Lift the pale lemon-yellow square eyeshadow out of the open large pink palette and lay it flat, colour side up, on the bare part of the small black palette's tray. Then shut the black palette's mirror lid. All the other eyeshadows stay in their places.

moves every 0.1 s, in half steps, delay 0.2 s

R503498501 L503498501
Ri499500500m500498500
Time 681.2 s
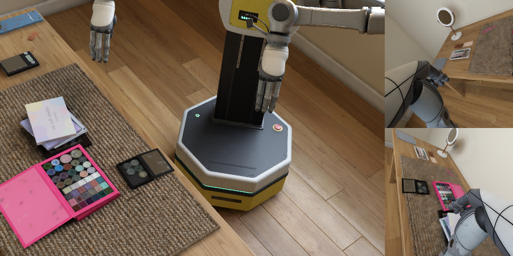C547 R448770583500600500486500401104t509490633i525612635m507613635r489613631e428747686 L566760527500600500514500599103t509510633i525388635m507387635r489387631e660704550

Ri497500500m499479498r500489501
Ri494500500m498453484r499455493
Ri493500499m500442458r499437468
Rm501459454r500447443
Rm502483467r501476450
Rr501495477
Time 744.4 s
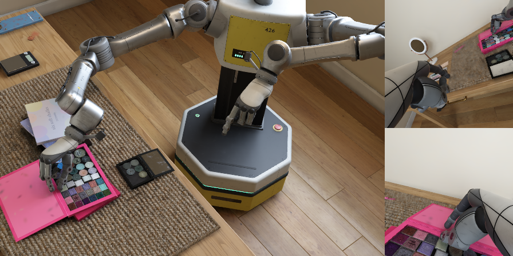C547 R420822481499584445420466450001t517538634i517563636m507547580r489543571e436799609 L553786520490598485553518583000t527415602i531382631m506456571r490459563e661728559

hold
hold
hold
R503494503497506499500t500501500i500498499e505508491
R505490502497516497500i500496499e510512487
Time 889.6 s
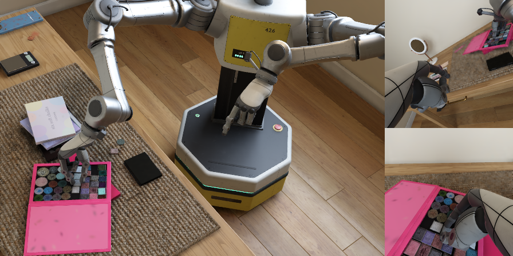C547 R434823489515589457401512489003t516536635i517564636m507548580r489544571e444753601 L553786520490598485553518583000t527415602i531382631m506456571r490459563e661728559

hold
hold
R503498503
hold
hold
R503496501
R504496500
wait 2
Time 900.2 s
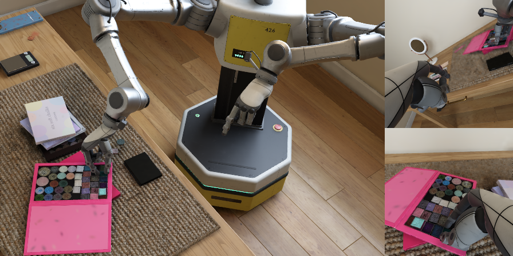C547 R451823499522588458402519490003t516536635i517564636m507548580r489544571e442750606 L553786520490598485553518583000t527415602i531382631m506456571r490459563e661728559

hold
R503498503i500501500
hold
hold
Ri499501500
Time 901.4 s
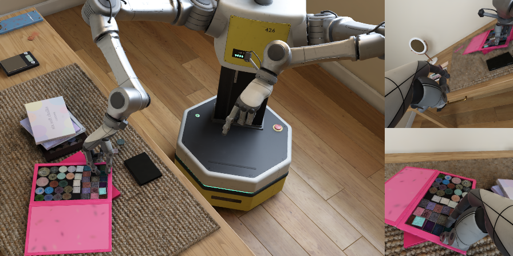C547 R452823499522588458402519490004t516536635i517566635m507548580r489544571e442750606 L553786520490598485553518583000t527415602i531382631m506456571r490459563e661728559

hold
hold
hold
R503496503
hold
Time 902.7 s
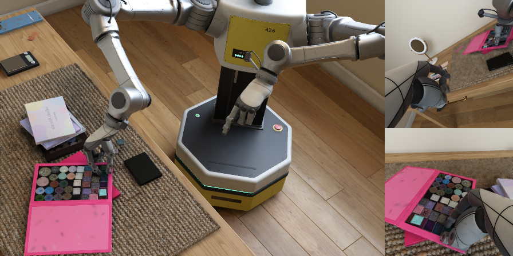C547 R452823499522588458402519490004t516536635i517565636m507548580r489544571e442750606 L553786520490598485553518583000t527415602i531382631m506456571r490459563e661728559

R500494500
hold
R501492502
R501492502
hold
hold
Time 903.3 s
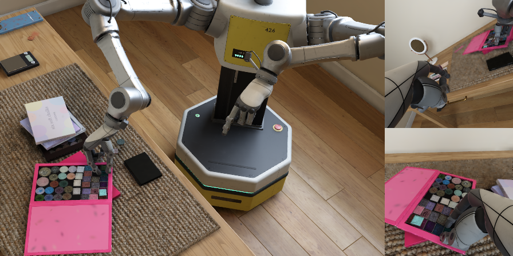C547 R452822499522588458402520490003t516536635i517565636m507548580r489544571e442749606 L553786520490598485553518583000t527415602i531382631m506456571r490459563e661728559

hold
R501480497500498500500
R499466492500494500500
R499470492497484503500
R497484493496472506500
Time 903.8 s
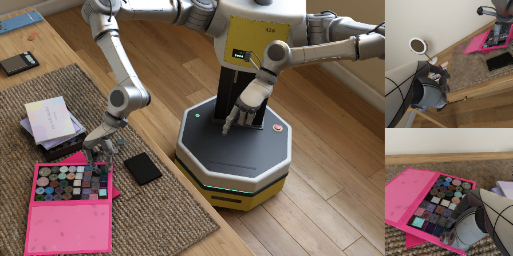C547 R452819498523588459403520488003t516536635i517565636m507548580r489544571e442748607 L553786520490598485553518583000t527415602i531382631m506456571r490459563e661728559

R495492493496466506500
R494492492496464506500
R496492491496464506500e495502509
R497492488494464507500e497500508
R495492489494466507500
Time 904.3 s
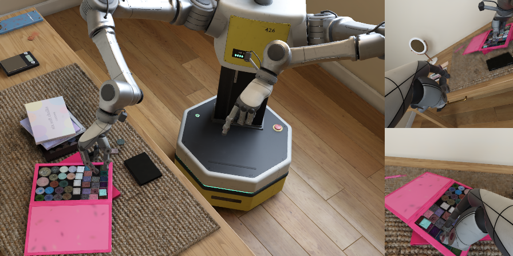C547 R451817496530588464410514459003t516536635i517565636m507548580r489544571e440749611 L553786520490598485553518583000t527415602i531382631m506456571r490459563e661728559

R495492489496466506500
R495494487496466506500
R497494486496464506500
R497494486494464507500
R497494488495466504500
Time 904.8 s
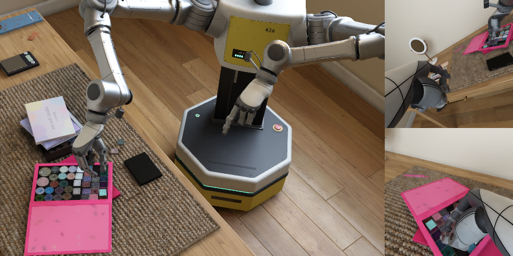C547 R449816492535589472427507432003t516536635i517565636m507548580r489544571e439750612 L553786520490598485553518583000t527415602i531382631m506456571r490459563e661728559

R497496488497466503500
R497496486497464503500
R498498484497464503500
R498498484499466503500
R499500483501464502500
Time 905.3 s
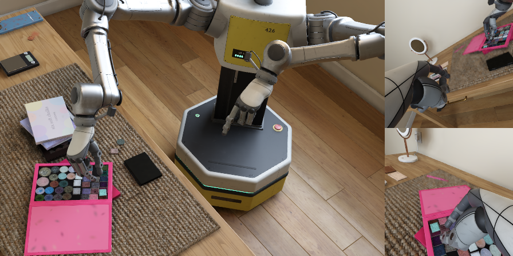C547 R448815488540590482453503412003t516536635i517565636m507548580r489544571e440752608 L553786520490598485553518583000t527415602i531382631m506456571r490459563e661728559

R499500483500464500500
R501502482500464500500
R500502485498464501500
R502502484498464501500
R502502484500464500500
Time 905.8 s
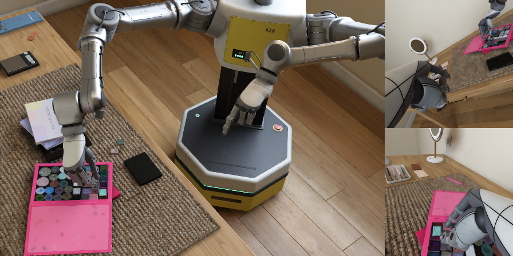C547 R448816484544590496485503401003t516536635i517565636m507548580r489544571e443763598 L553786520490598485553518583000t527415602i531382631m506456571r490459563e661728559

R503502486501470502500
R503502490501476502500
R501498493500482500500
R504500498500488500500
R505500502501494502500
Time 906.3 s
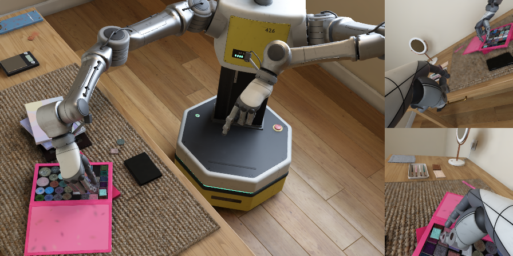C547 R448817480544590507510502401003t516536635i517565636m507548580r489544571e456771581 L553786520490598485553518583000t527415602i531382631m506456571r490459563e661728559

hold
hold
R505498507500500500500
hold
R513500505498500501500e490494508
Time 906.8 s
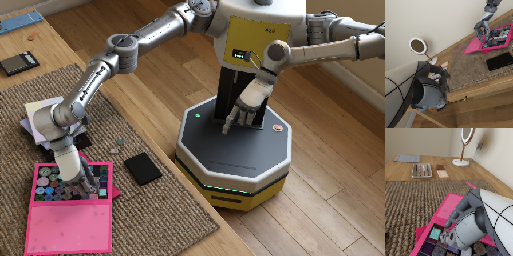C547 R448818480544590508513503401003t516536635i517565636m507548580r489544571e461771578 L553786520490598485553518583000t527415602i531382631m506456571r490459563e661728559

R523506508499498503500e476494521
R526510511e475498519
R527510508500498500500
R522510506
R515508505
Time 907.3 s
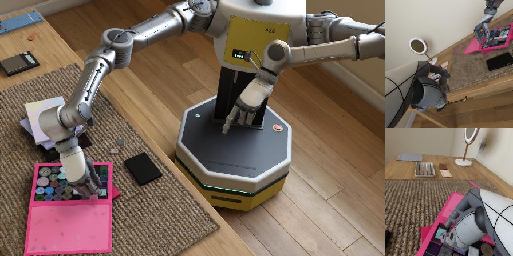C547 R452820481543590509515503401003t516536635i517565636m507548580r489544571e455770583 L553786520490598485553518583000t527415602i531382631m506456571r490459563e661728559

R508504503
R504502505
hold
hold
hold
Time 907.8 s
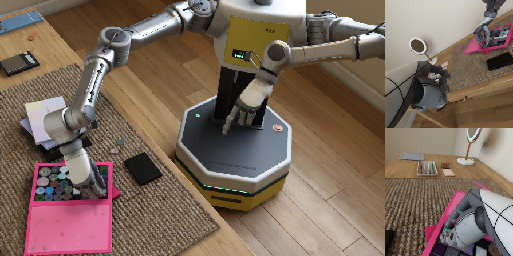C547 R454822481543590509515503401003t516536635i517565636m507548580r489544571e454770584 L553786520490598485553518583000t527415602i531382631m506456571r490459563e661728559

hold
R503498501
hold
R503498501
hold
R503496501
hold
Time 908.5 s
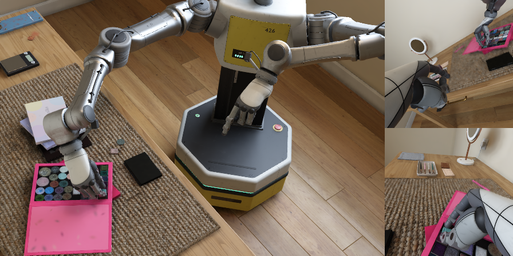C547 R454822481543590509515503401003t516536635i517565636m507548580r489544571e454771584 L553786520490598485553518583000t527415602i531382631m506456571r490459563e661728559

R503498503
hold
hold
R503498503
hold
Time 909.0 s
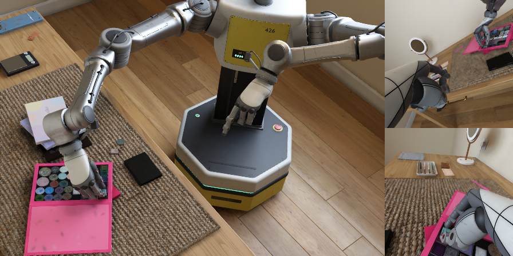C547 R454823480543590509515503401003t516536635i517565636m507548580r489544571e454771583 L553786520490598485553518583000t527415602i531382631m506456571r490459563e661728559

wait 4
R504496505
hold
hold
hold
R503498503
hold
hold
R503498503
hold
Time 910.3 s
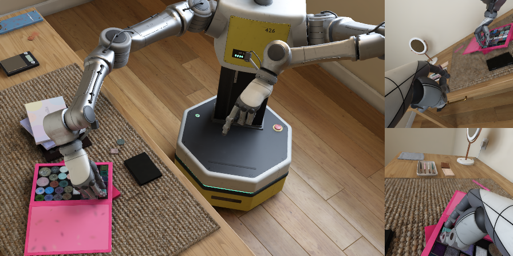C547 R454823480543590509515503401003t516536635i517565636m507548580r489544571e454771584 L553786520490598485553518583000t527415602i531382631m506456571r490459563e661728559

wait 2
Rt501504500i501496500
Rt501506500i501495500
Ri501495500
Rt501505500i500495500
Rt500503499i500497499r500500499
Rm500499498r500500498
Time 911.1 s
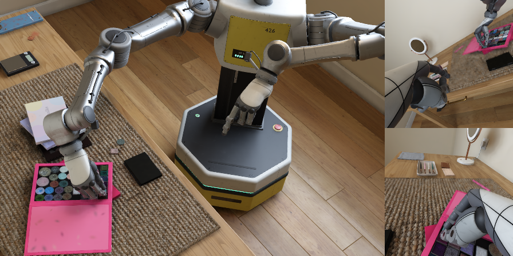C547 R454823480543590509515503401000t517540635i518561636m507548580r489544571e454771584 L553786520490598485553518583000t527415602i531382631m506456571r490459563e661728559

hold
Rm500500498r500500498
hold
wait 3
R502494506
R504492505
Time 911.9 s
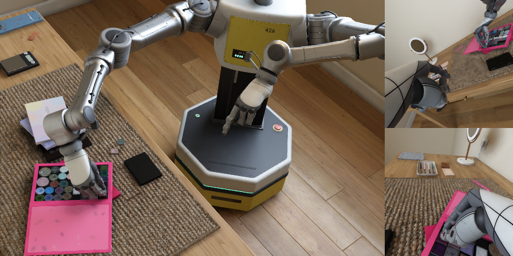C547 R454823480543590509515503401000t517540635i517561636m507547578r489544569e454771584 L553786520490598485553518583000t527415602i531382631m506456571r490459563e661728559

R503488503
R503486503
R502484504
R502482504500498500500
R503486503
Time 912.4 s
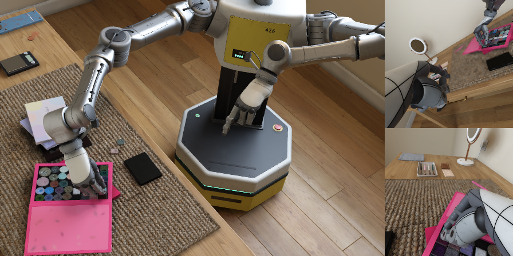C547 R454820481543590509515503401000t517540635i517561636m507547578r489544569e454770584 L553786520490598485553518583000t527415602i531382631m506456571r490459563e661728559

R503492503
hold
hold
hold
R501496508500510500500
R499494513500520500500
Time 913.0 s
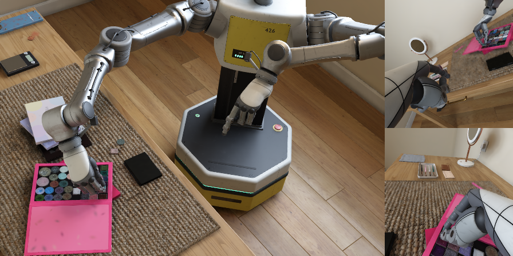C547 R454819481543590509516503401000t517540635i517561636m507547578r489544569e455769583 L553786520490598485553518583000t527415602i531382631m506456571r490459563e661728559

R493492520498530501500
R492492523498536501500
R492492523498538501500e470456549
R494494522500538500500
R494494522500538500500
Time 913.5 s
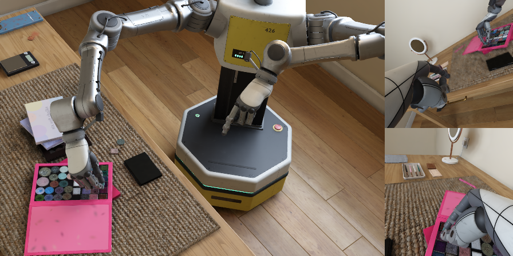C547 R452818484543590497488502401000t517540635i517561636m507547578r489544569e444761598 L553786520490598485553518583000t527415602i531382631m506456571r490459563e661728559

R492494523500538500500
R492494523500538500500
R494496522500538500500
R494496522500538500500
R497496523497538499500e491492521
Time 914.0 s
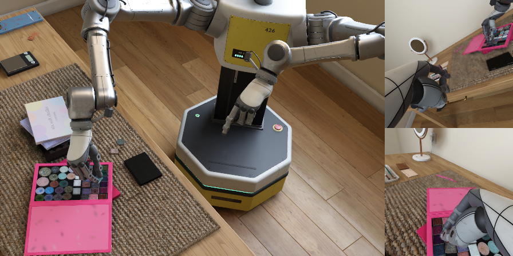C547 R449817489540590482455503411000t517540635i517561636m507547578r489544569e442748608 L553786520490598485553518583000t527415602i531382631m506456571r490459563e661728559

R494498522497538499500
R492500523500538500500
R492500523500540500500
R494500522500538500500
R494500522499538498500
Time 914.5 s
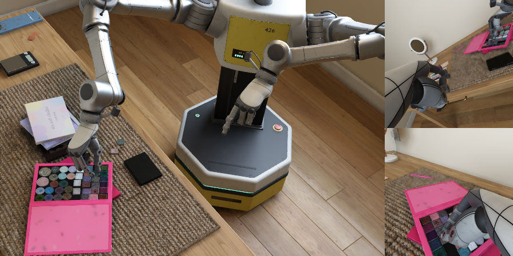C547 R446817495531590469426502432000t517540635i517561636m507547578r489544569e439747614 L553786520490598485553518583000t527415602i531382631m506456571r490459563e661728559

R494502522500538500500
R494504522500538500500
R494504522500538500500e507496486
R494504522500538500500e510494483
R496502521502536499500e511494480
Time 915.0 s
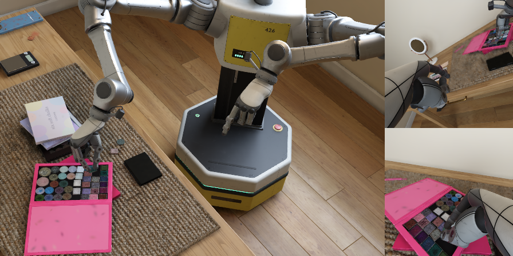C547 R443819500519589459407502462000t517540635i517561636m507547578r489544569e439748615 L553786520490598485553518583000t527415602i531382631m506456571r490459563e661728559

R494502518502532499500
R497502514503526501500
R498504512503518501500
R499500509500512500500
R500498506500508500500
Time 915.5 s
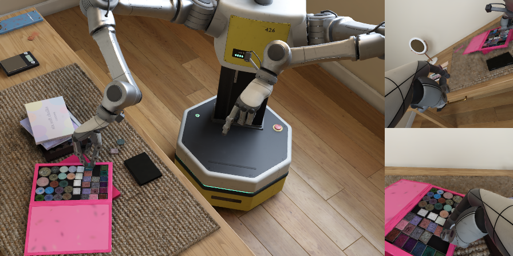C547 R441820504508590456401503488000t517540635i517561636m507547578r489544569e440747612 L553786520490598485553518583000t527415602i531382631m506456571r490459563e661728559

hold
hold
hold
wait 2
R500498500
hold
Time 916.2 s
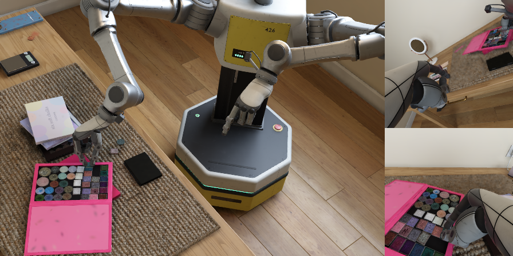C547 R441820504506590456400503491000t517540635i517561636m507547578r489544569e441747611 L553786520490598485553518583000t527415602i531382631m506456571r490459563e661728559

hold
R503498501
hold
R504498500
R513500501500498504500
R522500502500498511500
R525502503500500511500
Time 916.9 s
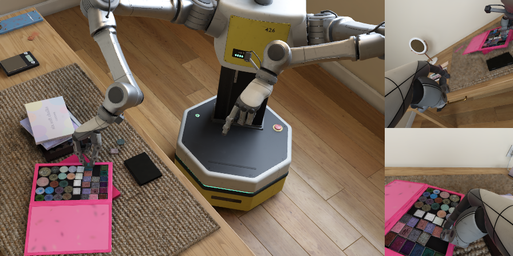C547 R441820504506590456400502491000t517540635i517561636m507547578r489544569e441747610 L553786520490598485553518583000t527415602i531382631m506456571r490459563e661728559

R523504503499500509500
R516504502499500507500
R512502502500500504500
R507502501e501512491
Re496518495
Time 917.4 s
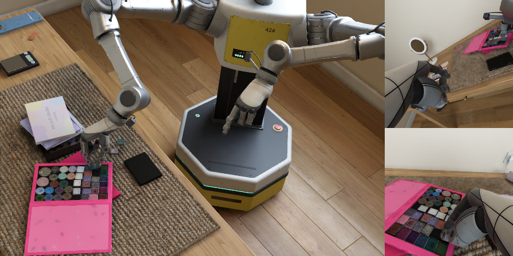C547 R446822504499590456401494491000t517540635i517561636m507547578r489544569e442747607 L553786520490598485553518583000t527415602i531382631m506456571r490459563e661728559

R501502502
hold
hold
hold
hold
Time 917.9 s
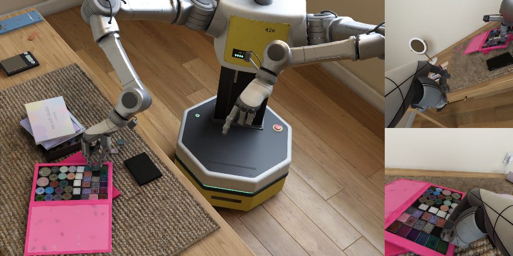C547 R446822504499590456401494491000t517540635i517561636m507547578r489544569e441749607 L553786520490598485553518583000t527415602i531382631m506456571r490459563e661728559

R502498504
hold
hold
R503500503
hold
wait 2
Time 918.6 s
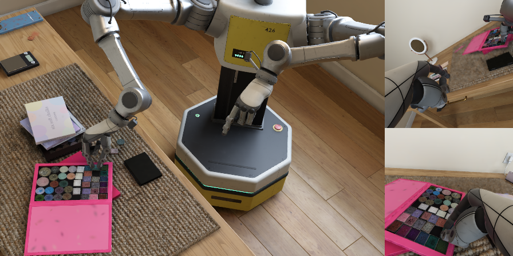C547 R446823505499590456401494491000t517540635i517561636m507547578r489544569e441750608 L553786520490598485553518583000t527415602i531382631m506456571r490459563e661728559

hold
hold
R503496503
hold
hold
R503498501
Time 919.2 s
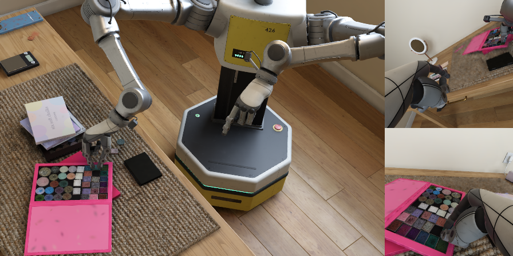C547 R446823505499590456401494491000t517540635i517561636m507547578r489544569e441750608 L553786520490598485553518583000t527415602i531382631m506456571r490459563e661728559

hold
hold
R503496501499500498500
R501498502500500496500
R501498502501500493500
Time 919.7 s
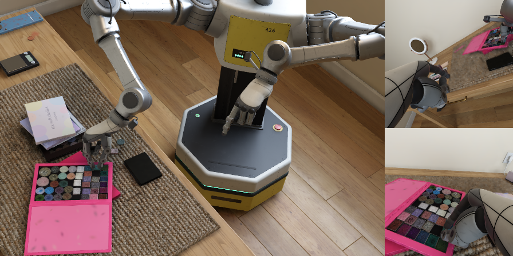C547 R447823505499590456401494491000t517540635i517562636m507547578r489544569e441750608 L553786520490598485553518583000t527415602i531382631m506456571r490459563e661728559

R499498503501500493500
R498498501500500494500
R498498501500500494500
R501498502
hold
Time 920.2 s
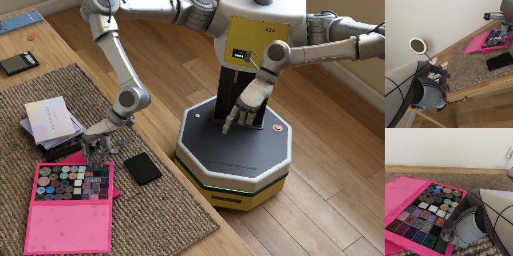C547 R446823505504590456400500491000t517540635i517561636m507547578r489544569e440750609 L553786520490598485553518583000t527415602i531382631m506456571r490459563e661728559

hold
hold
hold
hold
hold
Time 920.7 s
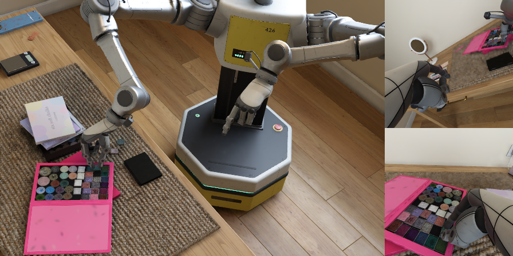C547 R446823505505590457400501491000t517540635i517561636m507547578r489544569e440750609 L553786520490598485553518583000t527415602i531382631m506456571r490459563e661728559

hold
hold
hold
hold
hold
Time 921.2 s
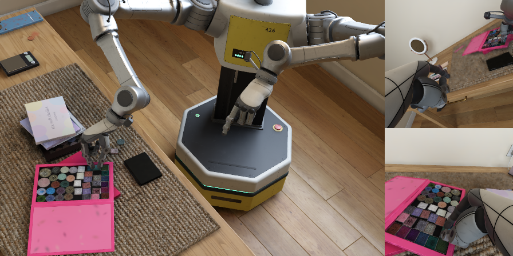C547 R446823505505590457400501491000t517540635i517561636m507547578r489544569e440750609 L553786520490598485553518583000t527415602i531382631m506456571r490459563e661728559

hold
hold
hold
Rm500500499
hold
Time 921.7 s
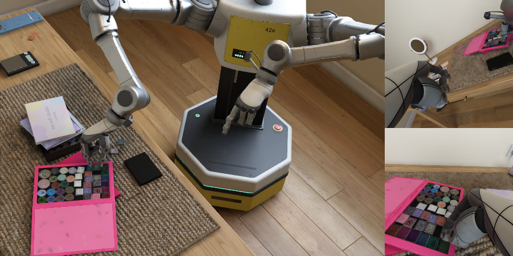C547 R446823505505590457400501491000t517540635i517561636m507547578r489544569e440750609 L553786520490598485553518583000t527415602i531382631m506456571r490459563e661728559

Rt500501499i500499499m500499500r500500501
Rt500498499i500502499m500500502r500500502
Rt500497500i500503500r500500503
Rt499497500m500500502r500500502
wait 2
R501496502t500499500
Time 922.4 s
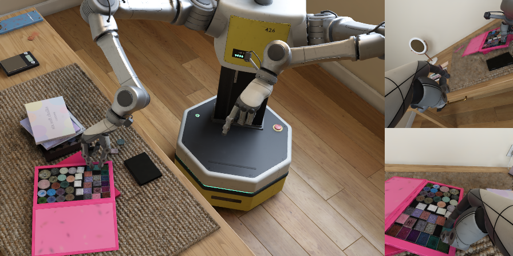C547 R446823505505590457400501491002t516537634i517564636m507547580r489544571e440750609 L553786520490598485553518583000t527415602i531382631m506456571r490459563e661728559

R501494502
R503490501
R501488502
R496482502
R489478500
R484474502
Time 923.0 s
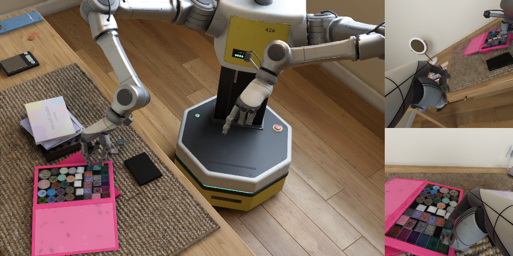C547 R446821505505590457400501490003t516536634i517564636m507547580r489544571e440749610 L553786520490598485553518583000t527415602i531382631m506456571r490459563e661728559

R482472503
R483474505
R486480503
R494490502
hold
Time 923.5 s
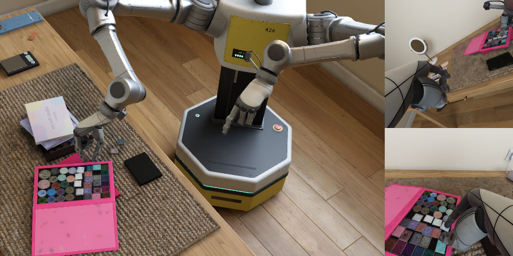C547 R441815505505590456400501490003t516536634i517564636m507547580r489544571e439748613 L553786520490598485553518583000t527415602i531382631m506456571r490459563e661728559

hold
R501498502501492502500t500502500i500498500
R500498500503482501500t500501500
R500496500503472501500t501511497i501489496m500500499r500500499e493498516
R500496500503468501500t500501500i500498500m500500501r500499500
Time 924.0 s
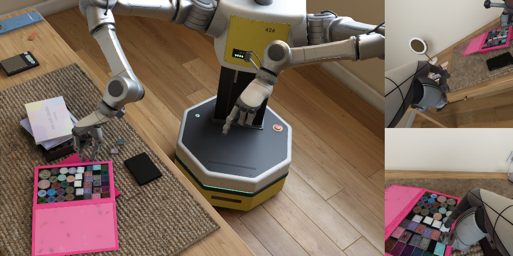C547 R441815505507590458401501484001t516538634i517563636m507547580r489544571e438748614 L553786520490598485553518583000t527415602i531382631m506456571r490459563e661728559

R500496500503466501500t500501500i500498500r500499500
R497496499503464501500t501510496i502490496m500500498r500500498
R499496498501464502500t500499501i500501501m499500500r500501500
R499498498501464502500t500502500i500498500
R499498498503464501500t499500500i499500500m500500498r500501499
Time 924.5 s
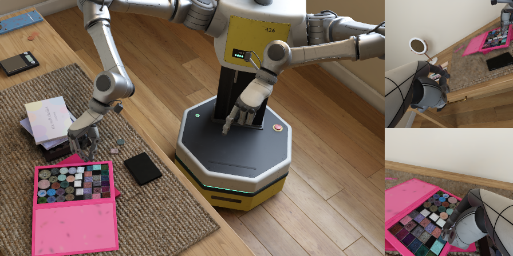C547 R441815504519592465411500454000t517543633i518556634m507547579r489543570e436748620 L553786520490598485553518583000t527415602i531382631m506456571r490459563e661728559

R501496497503466501500t500499501i500503501m500500501r500500501
R502496499503466501500e503494501
R500498500503466501500i500503501m500500502
R499498498503464501500t500499500
R501498497503464503500
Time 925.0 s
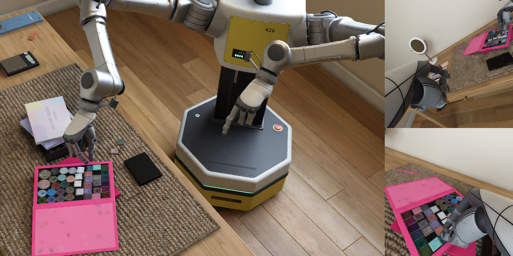C547 R441816504527593475431501428000t517541635i518560636m506547580r489544572e435748623 L553786520490598485553518583000t527415602i531382631m506456571r490459563e661728559

R503498497502466504500
R502498499502466504500
R502500499502466504500
R504500498500464504500
R504502498500464504500
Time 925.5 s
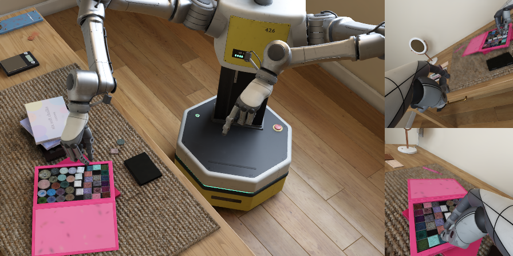C547 R441816503531594487457501410000t517540634i518560636m507547581r489544572e436748621 L553786520490598485553518583000t527415602i531382631m506456571r490459563e661728559

R502502499502466506500
R502502499502464506500
R504500498502464504500e507518469
R504500498502464504500
R504500498500466504500
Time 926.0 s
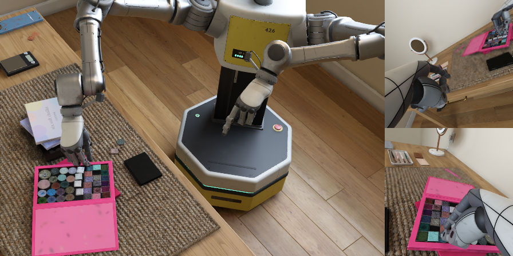C547 R441818503530595498489501401000t517540634i518560636m507547581r489544572e436752616 L553786520490598485553518583000t527415602i531382631m506456571r490459563e661728559

R504502500500470504500
R504500500501476502500
R503498501501484502500
R503498501501488502500
hold
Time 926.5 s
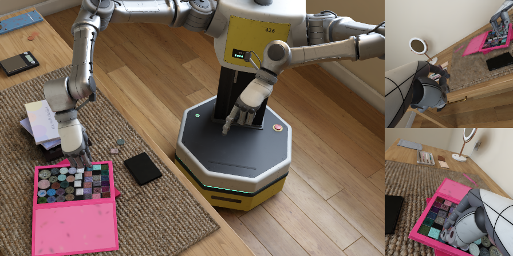C547 R441818503527596505514502401000t517540634i518560636m507547581r489544572e437757610 L553786520490598485553518583000t527415602i531382631m506456571r490459563e661728559

R503498501
hold
hold
R510500504
R522504506
R525506507
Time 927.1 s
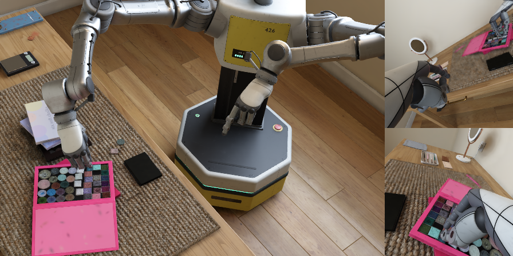C547 R442819503527596506516502401000t517540634i518560636m507547581r489544572e438757610 L553786520490598485553518583000t527415602i531382631m506456571r490459563e661728559

R523508508
R518510506
R512508504
R507506501
hold
